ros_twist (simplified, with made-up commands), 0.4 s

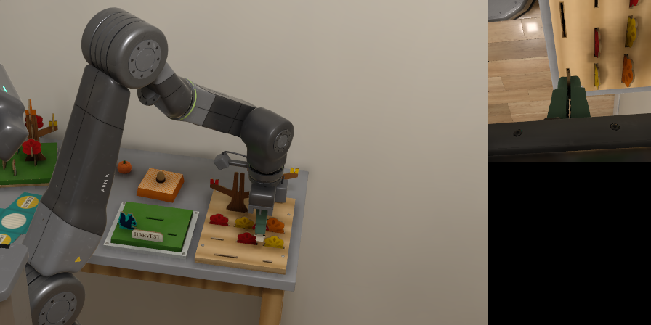R 389 -345 88, 0 -1 -100, 100 -2 0, 2. Base. Camera -857 -395 1102, 82 6 -57, 12 -99 6

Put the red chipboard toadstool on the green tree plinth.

twist: {linear: {x: 0.040, y: 0.200, z: 0.030}, angular: {x: 0.00, y: 0.00, z: 0.00}}
gripper: {position: 0.000}
cmd_vel: {linear: {x: 0.000, y: 0.000}, angular: {z: 0.000}}
